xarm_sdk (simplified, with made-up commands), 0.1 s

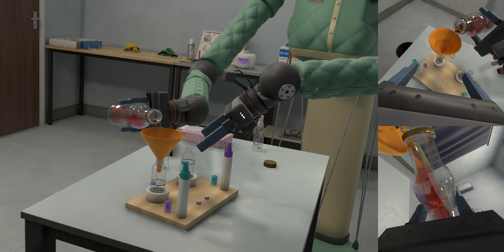R 1038 -72 188, 96 -29 -3, -4 -22 98, 58. L 987 159 181, 42 -58 -70, -81 -59 0, 110. Base. Camera 1727 756 449, -73 -64 -25, -67 73 9
right.set_servo_cartesian([1037.8, -72.5, 188.1, 91.7, -12.5, 72.9])
right.set_gripper_position(446)
left.set_servo_cartesian([987.1, 158.8, 180.9, 179.8, -46.0, -53.9])
left.set_gripper_position(850)
base.move(0.0, 0.0, 0.0)

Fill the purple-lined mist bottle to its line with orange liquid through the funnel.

right.set_servo_cartesian([1038.3, -72.3, 189.2, 91.7, -12.5, 72.9])
right.set_gripper_position(416)
left.set_servo_cartesian([987.2, 158.9, 180.8, 179.8, -46.0, -53.9])
